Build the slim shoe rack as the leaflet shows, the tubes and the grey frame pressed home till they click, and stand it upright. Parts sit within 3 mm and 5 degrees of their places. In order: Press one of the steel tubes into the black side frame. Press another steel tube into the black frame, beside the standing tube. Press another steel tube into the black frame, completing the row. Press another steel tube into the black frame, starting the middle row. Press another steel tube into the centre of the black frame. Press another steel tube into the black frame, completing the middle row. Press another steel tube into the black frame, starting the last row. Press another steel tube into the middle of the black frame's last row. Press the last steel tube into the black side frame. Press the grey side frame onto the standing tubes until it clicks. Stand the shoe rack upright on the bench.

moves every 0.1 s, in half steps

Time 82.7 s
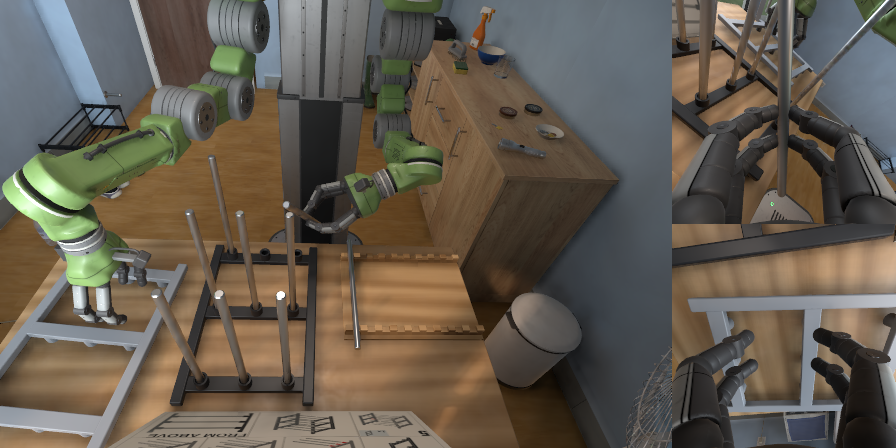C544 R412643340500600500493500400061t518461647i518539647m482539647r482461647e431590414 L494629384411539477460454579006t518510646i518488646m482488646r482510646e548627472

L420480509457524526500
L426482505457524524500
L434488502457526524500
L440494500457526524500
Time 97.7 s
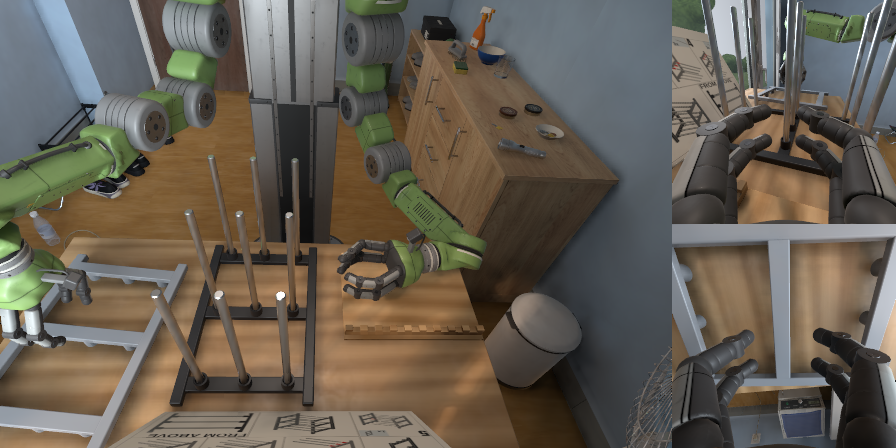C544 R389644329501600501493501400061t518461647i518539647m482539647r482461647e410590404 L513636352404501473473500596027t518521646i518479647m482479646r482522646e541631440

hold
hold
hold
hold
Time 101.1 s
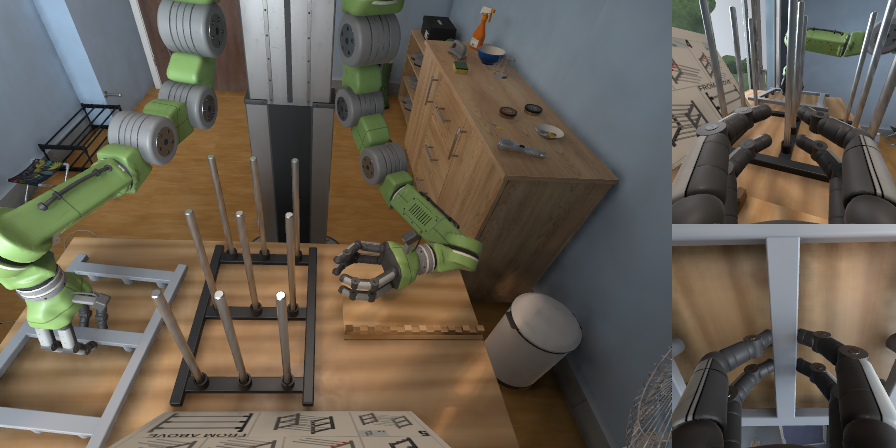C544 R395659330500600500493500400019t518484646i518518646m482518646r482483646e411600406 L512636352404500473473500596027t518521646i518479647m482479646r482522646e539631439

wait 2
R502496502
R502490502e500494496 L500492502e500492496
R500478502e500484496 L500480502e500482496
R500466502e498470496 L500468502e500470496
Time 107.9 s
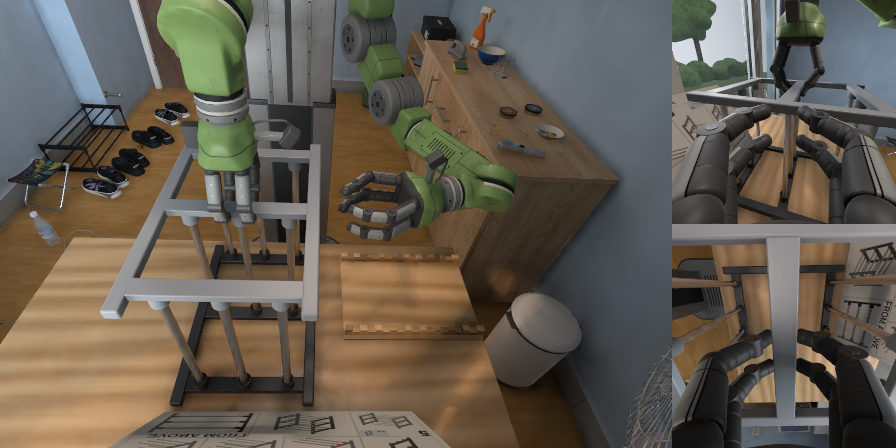C544 R470591348500600500503500400019t518484646i518518646m482518646r482483646e444550418 L513593352404500473473500596027t518521646i518479647m482479646r482522646e539589439

R498528504504500502500
R498534504
R498536502i500455471m500455471r500543472
hold
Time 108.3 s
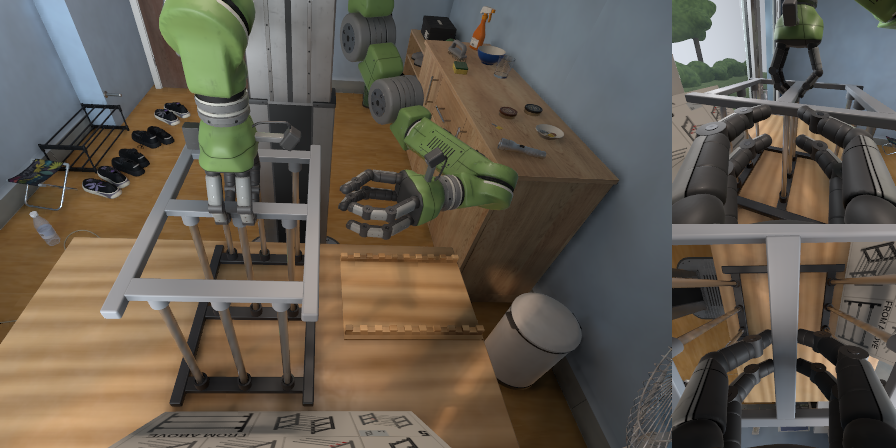C544 R470591348500600499503500400018t518484645i518518646m482518645r482483645e444550417 L513593353404500473473500596027t518521646i518479647m482479646r482522646e539588439

hold
R498516504502500500500t500525488i500464481m500464481r500535481 Lt500503500i500497500m500497500r500503500
R498502504500500500500t500509497i500486496m500487496r500513496 Lt500505500i500495500m500495500r500504500
R498500504t500499500i500499500m500499500r500500501 Lr500504500
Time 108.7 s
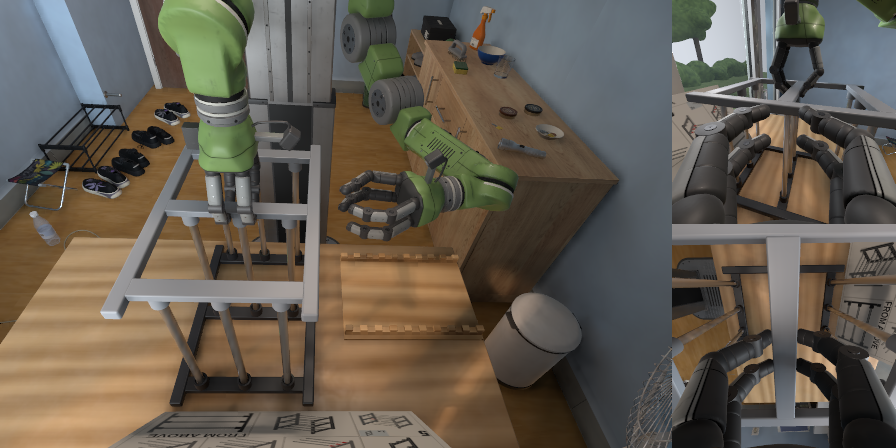C544 R470591348500600499503499400019t518483646i518519646m482518646r482483645e444550417 L513593352404500473473500596029t518523646i518478647m482478646r482523646e539589438

Rt500499500i500501500m500501500r500499500
Rt500499500i500502500m500502500 Li500499500
Rt500499499i500502499m500502499r500499499
Rt500495500i500505500m500505500r500495500
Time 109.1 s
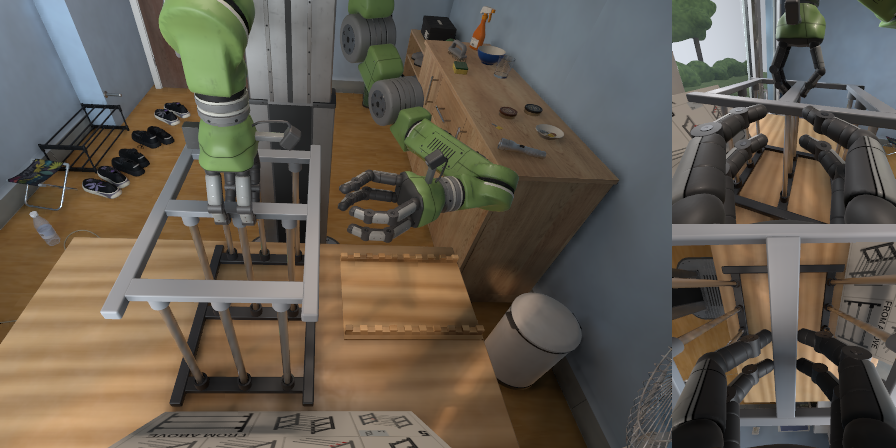C544 R470591348500600499503499400025t518481646i518521646m482521646r482481646e444550418 L513593352404500473473500596036t518526646i518474647m482474646r482526647e539589439

R496498504t500494500i500505500m500505500r500493500
R492482502498500494500i500505501m500505501e494500498 Le500498496
R486464501499502486500i500502500m500502500e482492499
R472448503497504476500m500501500
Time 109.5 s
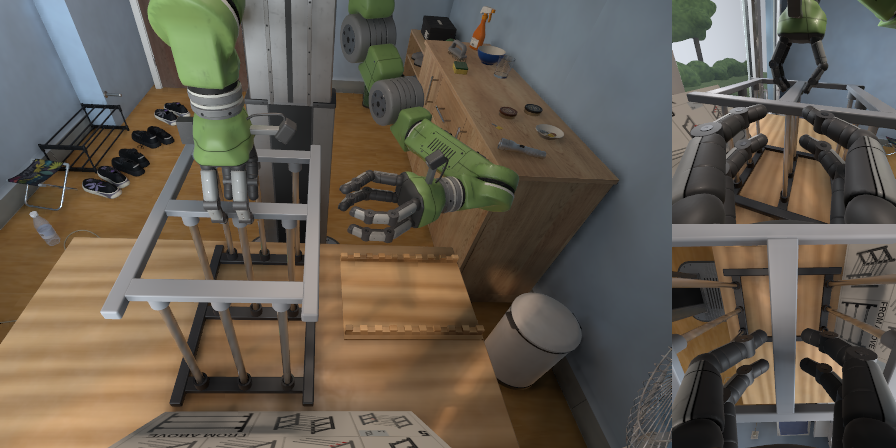C544 R469588348504600499503499400035t518475646i518526647m482526646r482474646e442550418 L513593352404500473473500596036t518526646i518474647m482474646r482526647e539588439

R454444502497504468500
R434460504497504462500
R422480503498504460500
R416494503497506462500t500499501r500500501e435530514 Le500498496
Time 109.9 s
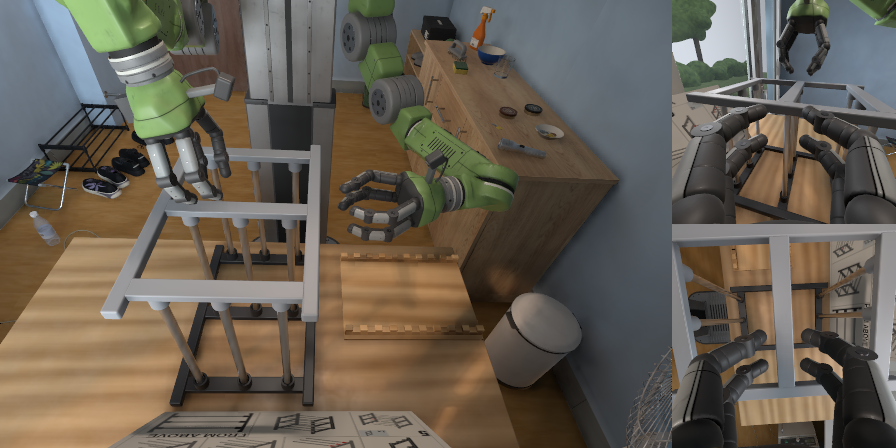C544 R458580348529596496499496400035t518475646i518526646m482526646r482474646e431548422 L513593352404500473473500596036t518526646i518474647m482474646r482526647e539588439

R416496503495506462500e437530514
R418500505495506462500e440530512 Le500498498
R420504507497504462500e444526510 Le500496498
R428516507497504464500
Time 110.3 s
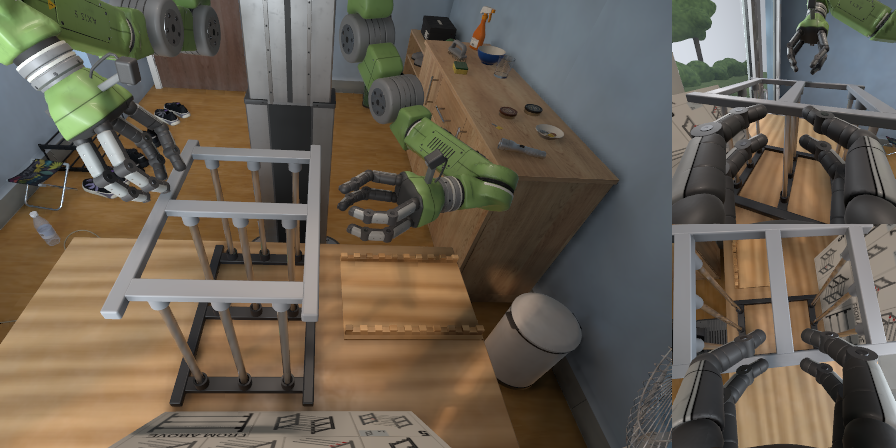C544 R442580348554584491493494400036t518474647i518526646m482526646r482474647e418555425 L513593352404500473473500596036t518526646i518474647m482474646r482526647e539588439

R434528508497504464500
R444544510497506462500
R452558510495506462500
R458568510495504462500
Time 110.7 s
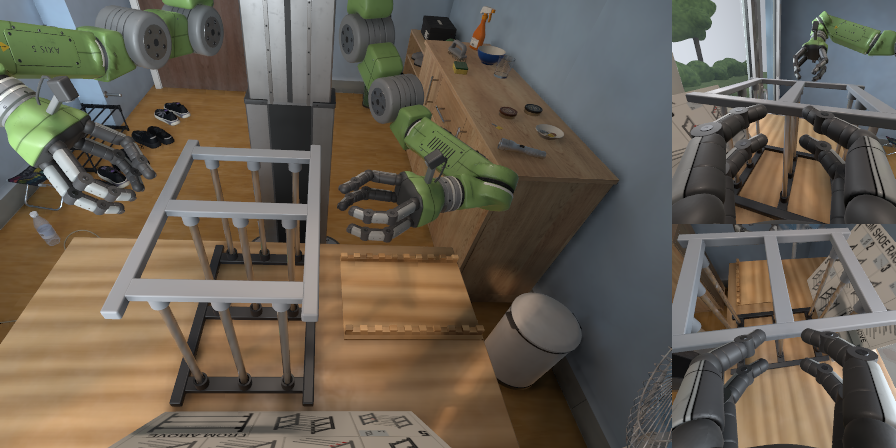C544 R430587349574566487488494401036t518474647i518526646m482526646r482474647e410562429 L512593352404500473473500596036t518526646i518474647m482474646r482526647e539587439

R464574511495504462500 L500502502
R472578511497506462500 L498512502
R482580511497506464500 L494530502
R492582510495506464500 L488556502500502500500
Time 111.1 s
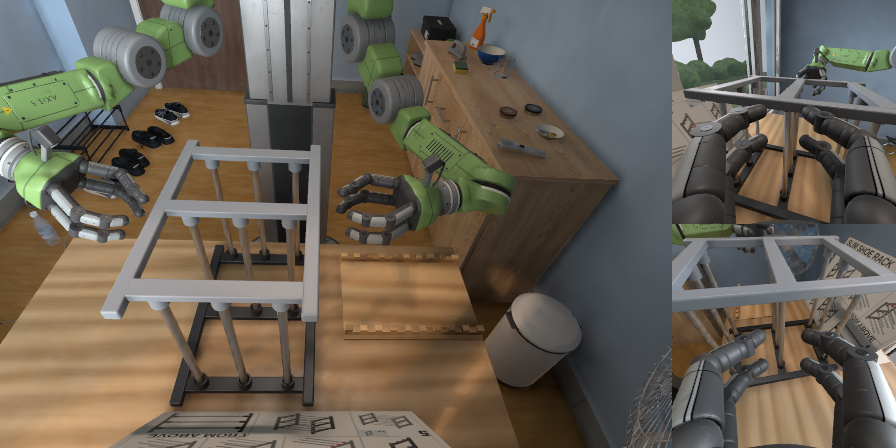C544 R425601351587546484484495401036t518474647i518526646m482526646r482474647e404572430 L512595352404500473473500596036t518526646i518474647m482474646r482526647e539588439

R502584508495506464500 L482580501
R512586506495506462500 L478596501
R520584505495506462500 L476602501500502500500
R536576501497504466500 L476598501
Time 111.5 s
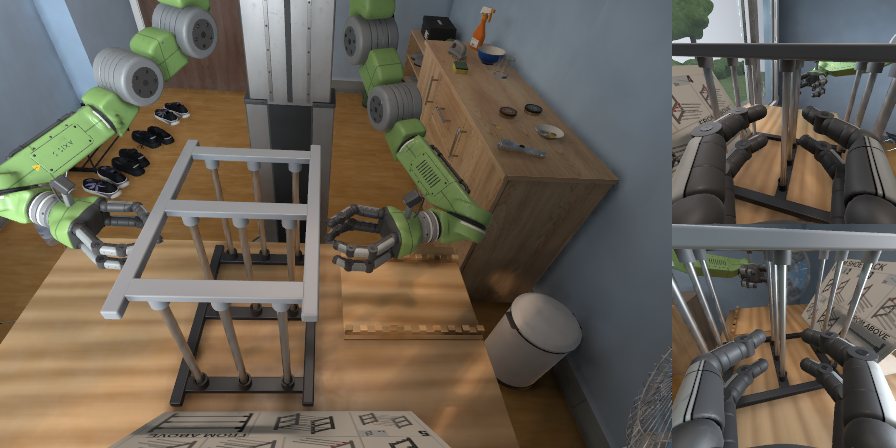C544 R426618352596520479479497402036t518474647i518526646m482526646r482474647e401581428 L508612352403500474474500597036t518526646i518474647m482474646r482526647e539591436

R552564498497504470500 L474590499
R554540496499504478500 L474562499500500498500
R542518498498504488500 L478532499
R524502499 L488510502
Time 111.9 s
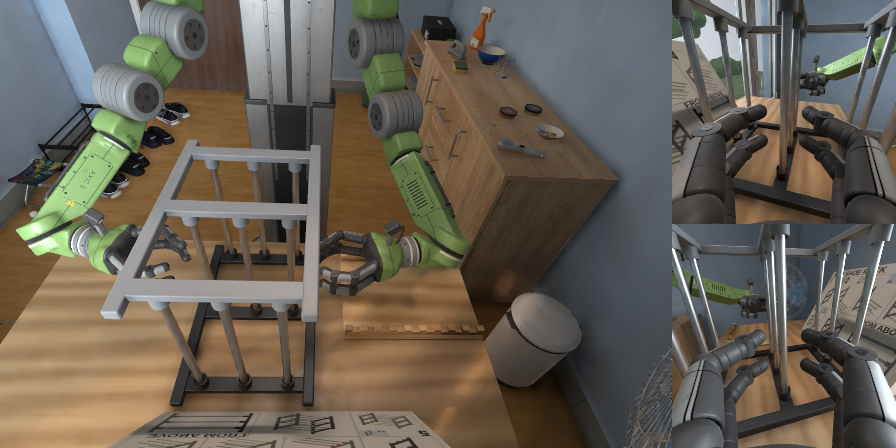C544 R436629350597500476476500403036t518474647i518526646m482526646r482474647e403585423 L502629351403500475475500597036t518526646i518474647m482474646r482526647e539593431

R510500504500500500500
hold
hold
hold
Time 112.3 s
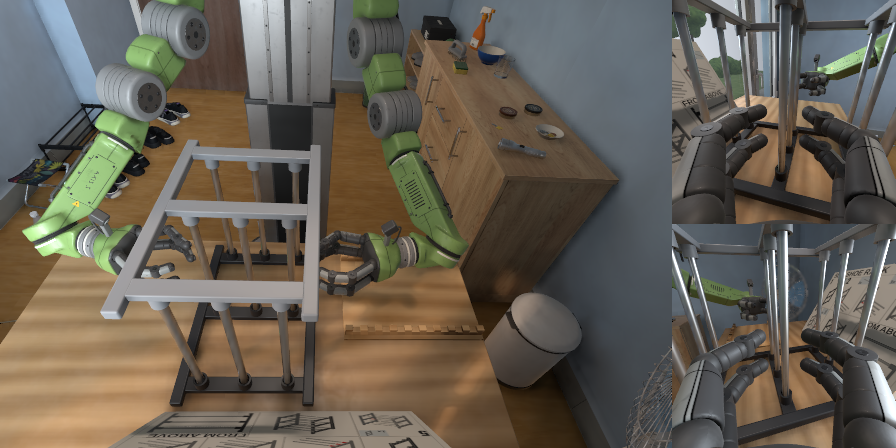C544 R437629350597500476476500403036t518474647i518526646m482526646r482474647e403585423 L502629351403500475475500597036t518526646i518474647m482474646r482526647e538593431

hold
hold
R502498502
hold
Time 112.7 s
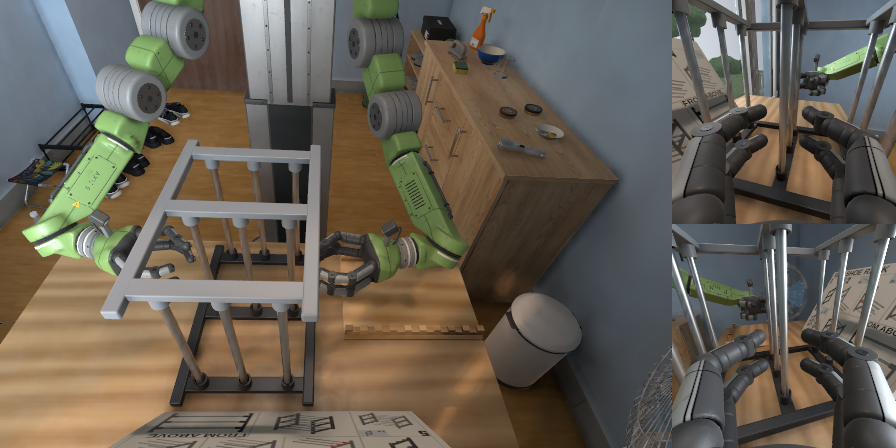C544 R437629350597500476476500403036t518474647i518526646m482526646r482474647e403585423 L502629351403500475475500597036t518526646i518474647m482474646r482526647e538593431

hold
hold
R532498495t500506500i500496501m500496501r500506500e520518509 L470498493500498500500t500496500i500505500m500504500r500495500e500496496
R560496490e534522513 L442496486
R564498490t500506499i500496500m500495500e534512509 L438496488500496500500t500496500i500505500m500504500r500495500e472510507
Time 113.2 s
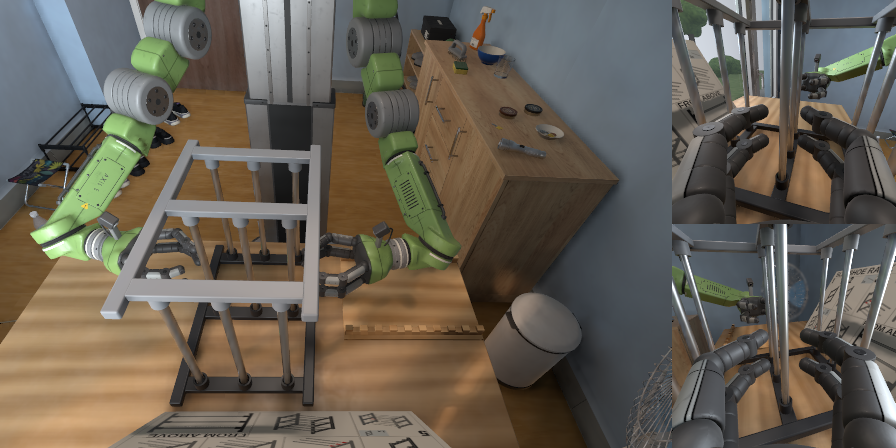C544 R443629349597500477477500403030t518478647i518524647m482524647r482477647e407588425 L496629350403500474474500597031t518523646i518477647m482476646r482523647e536592431

R546496492500502500500t500506500i500494500m500494500r500506500 L454496490t500496500i500505500m500504500r500495500e480512509
R526498497t500506500i500494500m500494500r500506500 L476498497t500496500i500505500m500504500r500495500
Rm500495500r500506500 Lt500496500i500505500m500504500r500495500
Rt500505500i500494500m500494500r500506500 Lt500496500i500505500m500504500r500495500
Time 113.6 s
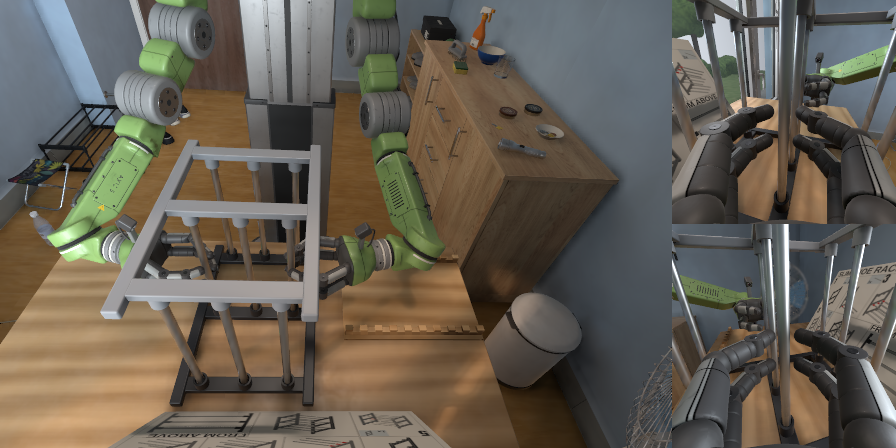C544 R450629347597500476476500403017t518485647i518518647m482518647r482484647e410589426 L490629348404500473473500596020t518519646i518482647m482480646r482518647e533594432

Rt500505500i500494500m500494500r500506500 Lt500496500i500505500m500504500r500495500
Rt500505500i500494500m500494500r500506500 Lt500496500i500505500m500504500r500495500
Rt500501500i500494500m500494500r500506500 Lt500496500i500505500m500504500r500495500
Rt500506498i500493497m500492497r500508497 Lt500496500i500505500m500504500r500498500
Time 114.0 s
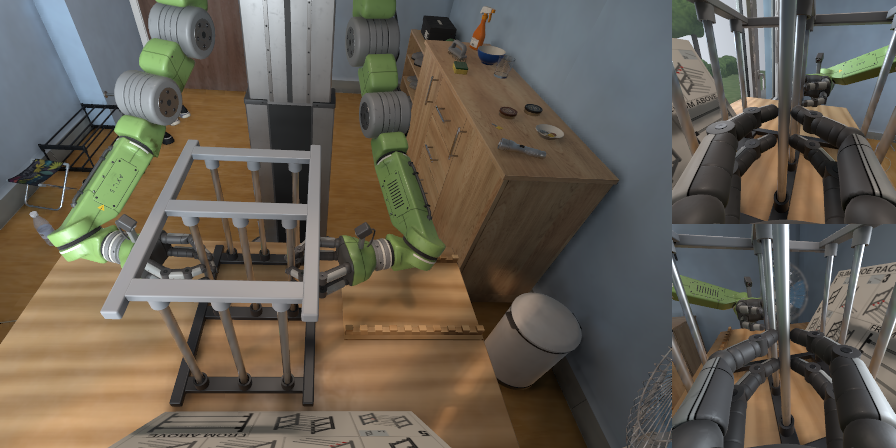C544 R450629347597500476476500403010t518488648i518514648m482514648r482488648e410589426 L490629348404500473473500596011t518514646i518487647m482485646r482513647e533594432

Rt500516492i500479489m500478489r500522488 Lt500496500i500500499m500504500r500500499
Rt500525486i500467479m500466479r500534478 Lt500501500i500500499m500504500r500500499
Rt500527484i500464477m500463476r500538475 Lt500495498i500510496m500507497r500490496
Rr500536476 Lt500485493i500525489m500521490r500476489
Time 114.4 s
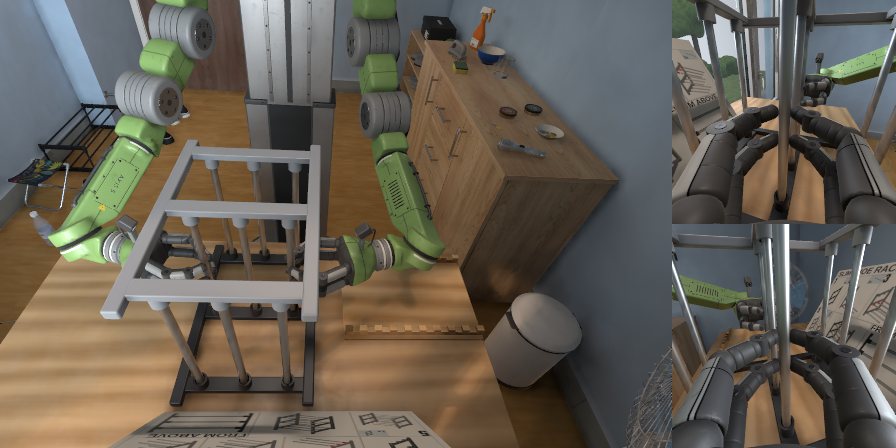C544 R450629347597500476476500403006t518490646i518512646m482512647r482490646e410589426 L490629348404500473473500596011t518514647i518487647m482487647r482513646e533594432

Lt500475486i500536479m500532480r500465479
Lt500474485i500537476m500534478r500463477
R498496502
R498486502 L500488502
R498472502502500500500 L500472502502498500500
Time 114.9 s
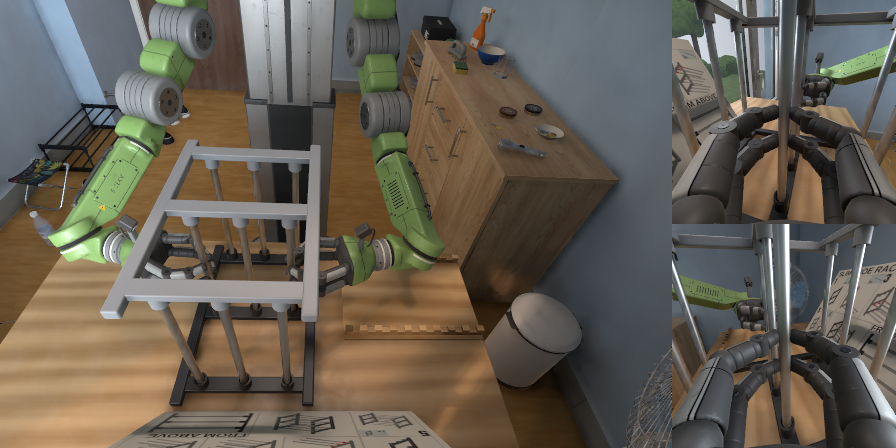C544 R450628347597500476476500403006t518490646i518512646m482512647r482490646e410589426 L490628348404500473473499596006t518511646i518489646m482489646r482511646e533594433

R498452502514500501500 L500452502512498500500
R498438504526500499500 L502440504526500501500
R498434506534502499500 L502436504534500501500
R500440504536502501500 L502440504536500501500
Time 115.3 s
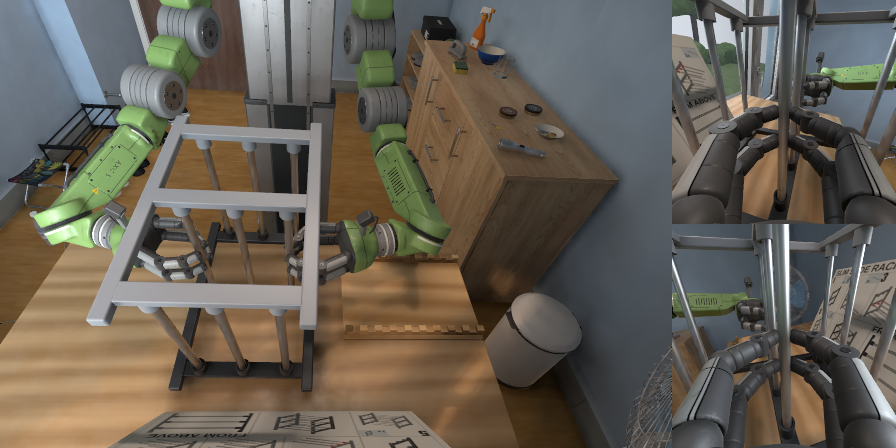C544 R450618347597504476476516404006t518490646i518512646m482512647r482490646e412587431 L489618348404505473472484595006t518511645i518489646m482488646r482511646e532593437

R500448502538500501500 L502448502538500501500
R500454500538500499500 L502454500538500501500
R498462500538500499500 L502462500538500501500
R498464500538500499500 L502464502538500501500
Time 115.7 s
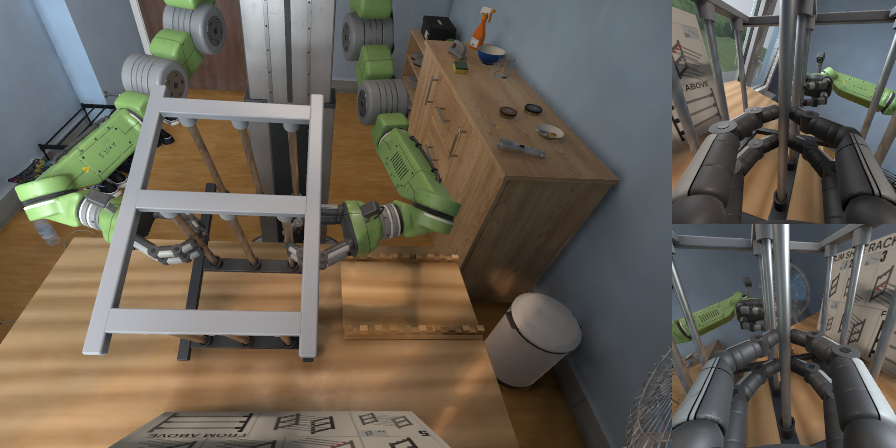C544 R450609347597511478475541412006t518490646i518512646m482512647r482490646e412582433 L489609348404511475473459587006t518511645i518489646m482488646r482511646e532589438

R498468502538500499500 L502468502538500501500
R498472504538500499500 L502472502536500501500
R498480504538500501500 L502480502536500501500
R500484502538500501500 L504486502538500501500
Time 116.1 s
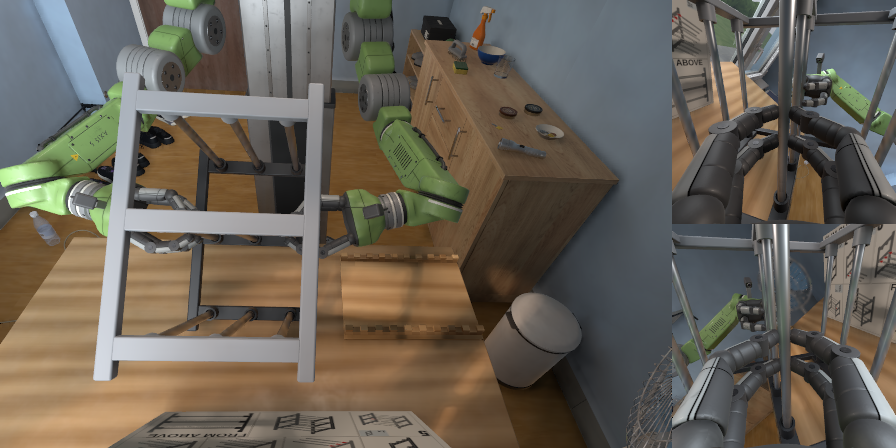C544 R450604347597517482475563427006t518490646i518512646m482512647r482490646e412578431 L489604348404517479473437572006t518511645i518489646m482488646r482511646e532585436

R500490500538500501500 L504492502538500501500
R498496500538500499500 L502496502538500499500
R498502502538500499500 L502502502538500499500
R498506502538500499500t500525486i500464477m500463476r500535478 L502506502538500501500
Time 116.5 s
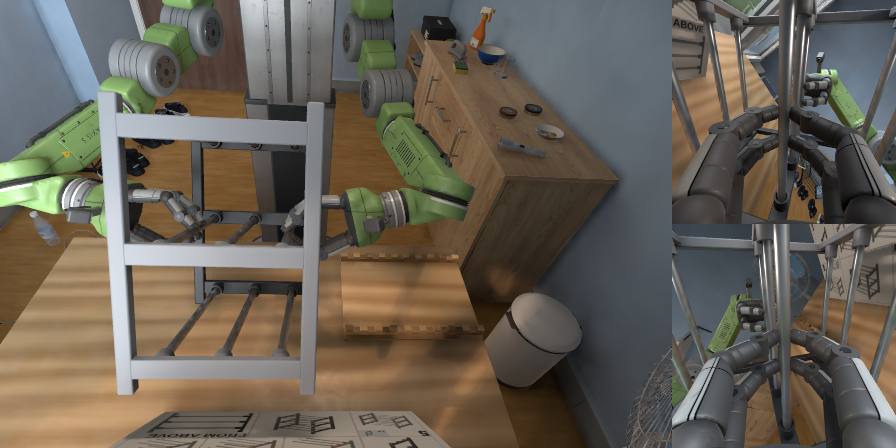C544 R450604347597521487475581447006t518490646i518512646m482512647r482490646e412574427 L489604348404522484473419552006t518511645i518489646m482488646r482511646e532582433

R500512502538500501500 L502512502536500501500
R500516502538500501500 L504518502536500499500
R500522502538500501500 L504524502538500499500
R498528502538500501500 L502528502538500501500
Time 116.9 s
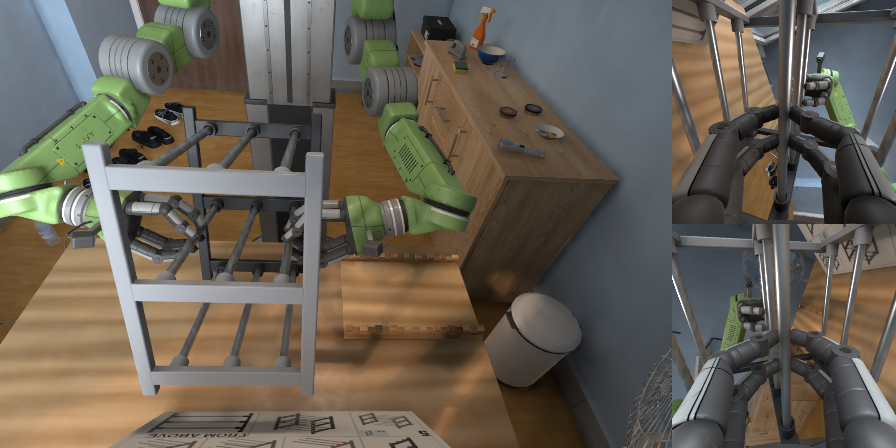C544 R450608347597525494475592471006t518490646i518512646m482512647r482490646e411571422 L490608348404525491473408528006t518511645i518489646m482488646r482511646e533579428

R498536502538500501500 L502536502538500501500
R498540502536500501500 L502540502536500499500
R498544502528500501500e493494474 L502544502528500499500e505502470
R498542502520502501500 L502542502520500501500
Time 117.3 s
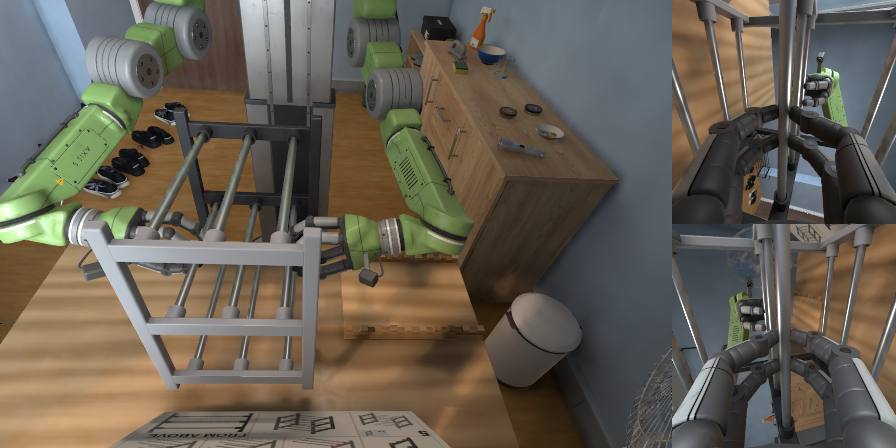C544 R450616347597526500474597495006t518490646i518512646m482512646r482490646e409569415 L489617347403526497474403504006t518511645i518489646m482488646r482511646e534578422

R498532504 L502532504m500534478r500465479
R498518504504500500500 L502518504
L502506504498498498500
hold
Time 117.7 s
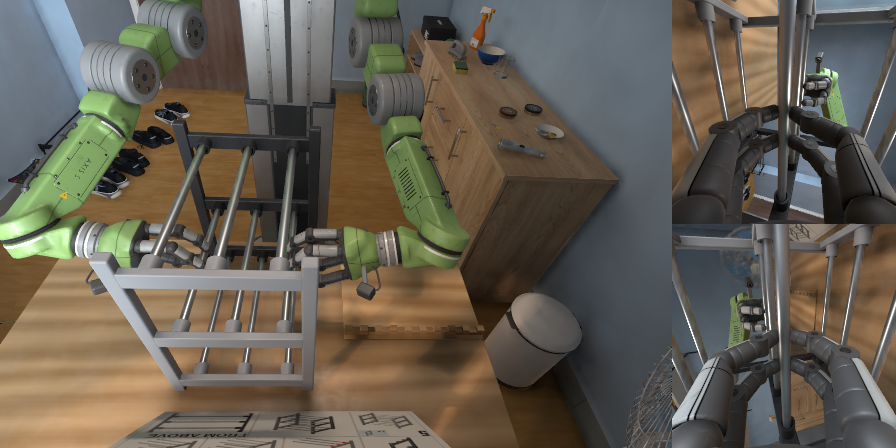C544 R450622346597525502475597500006t518490646i518512646m482512646r482490646e408570412 L489622347403525499475403499006t518511645i518489646m482489646r482511646e535579420

hold
hold
R500498502t500519490i500471484m500470483r500527485e500506502 L502500502500500500500t500481490i500529484m500527485r500472485
Rt500507497i500489496m500489496r500510496e500510504 L500498502t500493497i500511496m500510496r500490496
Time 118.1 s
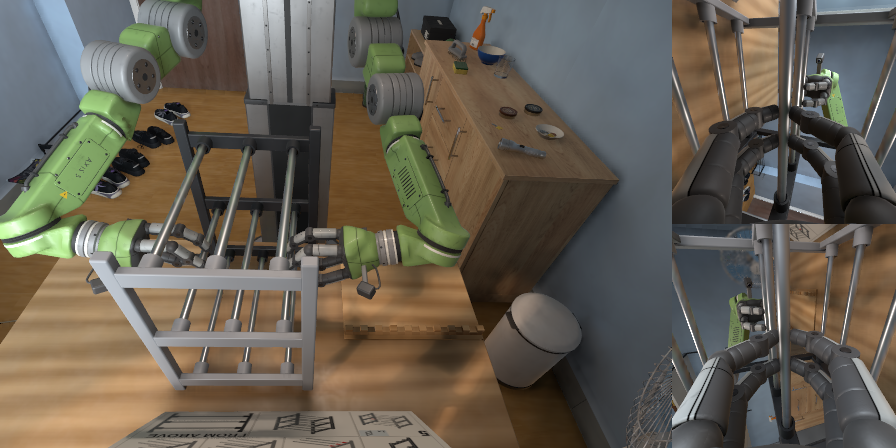C544 R450622347597526501474597500006t518490646i518512646m482512646r482490646e408571413 L489622347403526498474403499006t518511646i518489646m482489646r482511646e535579420

Rt500499500i500501500m500501500r500499500 Lt500501500i500499500m500499500r500501500
Rt500499500i500501500m500501500 Lt500501500i500499500m500499500
R502498502t500498500i500501500m500501500r500499500 Lt500502500i500499500m500499500r500502500
Rt500498500i500501500m500501500r500498500 Lt500502500i500499500m500499500r500502500
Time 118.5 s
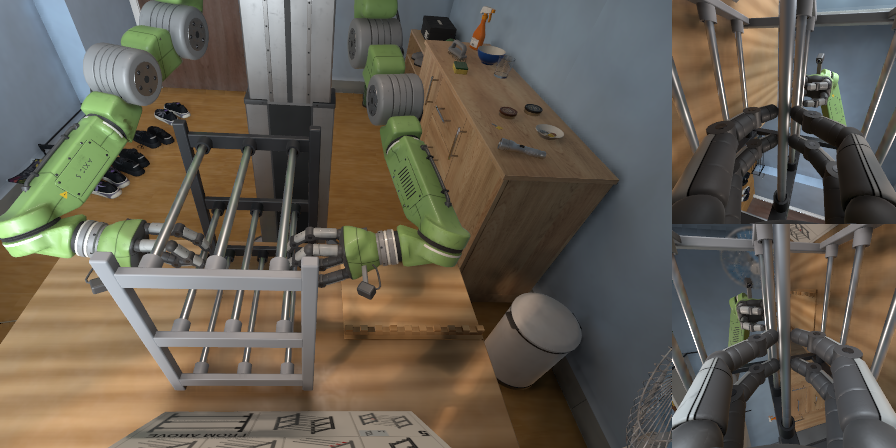C544 R450621346597526501474597500011t518487646i518514647m482514647r482488647e408572413 L489621347403526498474403499011t518513646i518486647m482486646r482513646e535579420

Rt500495500i500505500m500505500r500494500 Lt500506500i500493500m500495500r500507500
R500498504t500489500i500512499m500512499r500488500 Lt500512500i500486499m500487500r500513500
R490496504t500484500i500516499m500515499r500484500 L510496502t500516500i500483499m500483500r500517500
R478492503500502500500t500483500i500517500m500517500r500482500 L522492503t500516500i500484499m500483500r500516500
